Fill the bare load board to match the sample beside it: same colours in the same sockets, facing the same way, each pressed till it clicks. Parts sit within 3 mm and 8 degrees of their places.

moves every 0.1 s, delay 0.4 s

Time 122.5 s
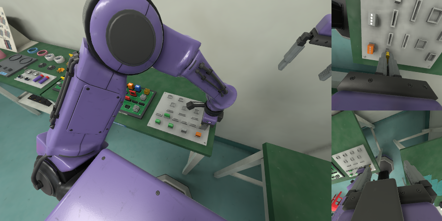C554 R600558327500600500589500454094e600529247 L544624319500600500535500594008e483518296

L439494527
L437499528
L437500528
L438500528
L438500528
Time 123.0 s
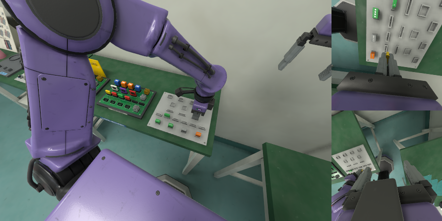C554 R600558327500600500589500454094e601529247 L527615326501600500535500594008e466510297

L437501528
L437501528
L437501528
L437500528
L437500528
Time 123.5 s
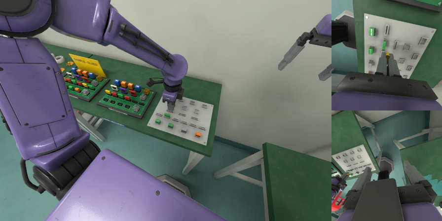C554 R600558327500600500589500454094e600529247 L500615339501600500535500594008e446508299

L438500528
L440503528
L444507525
L456514520
L471520513
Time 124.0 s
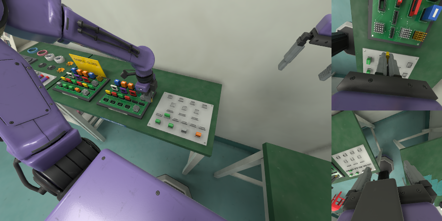C554 R600558327500600500589500454094e600529247 L473615350501600500535500594008e428511299

L486521507
L495517503
L499510501
hold
hold
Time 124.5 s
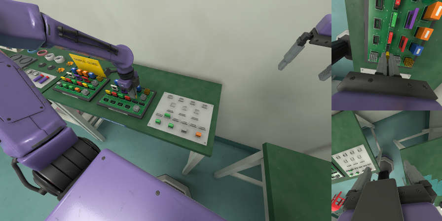C554 R600558327500600500589500454094e601529247 L456621358500600500535500594008e420515302

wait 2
L500503500
L499508500
L499513499
L500515500
L500515500
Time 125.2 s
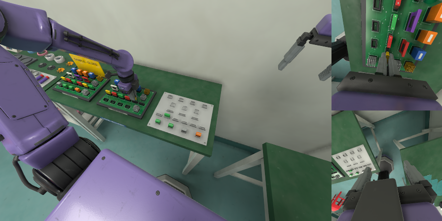C554 R600558327500600500589500454094e600529247 L455624358500600500535500594008e421516303

L500514500
hold
L499513500
hold
hold
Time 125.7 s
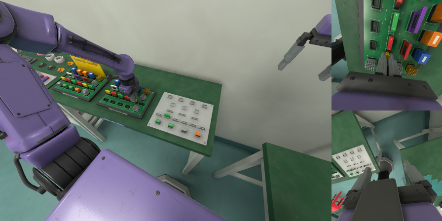C554 R600558327500600500589500454094e600529248 L455628359500600500535500594008e422517306

hold
L499506499
L499501499498500500510
L500499499
hold
hold
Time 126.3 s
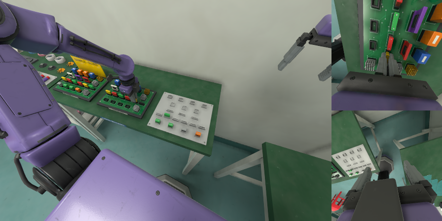C554 R600558327500600500589500454094e600529248 L455628359500600501535499594011e422517306

L501496499
L504489498
L510480496
L523477488
L537481480500500500505e515488491
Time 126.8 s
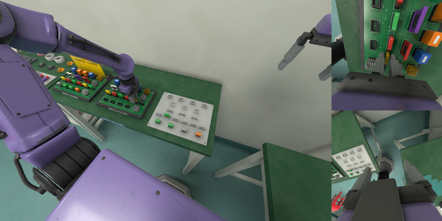C554 R600558327500600500589500454094e600529248 L455627358500600500535500594018e422517306

L549490474e524489496
L555496471e530490499
L558500470e535491500
L559501469
L557501469
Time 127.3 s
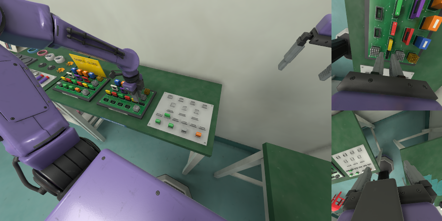C554 R600558327500600500589500454094e601529248 L467620353500600500535500594023e426513301

L553502472
L545505477
L535509482
L521512489
L510513495
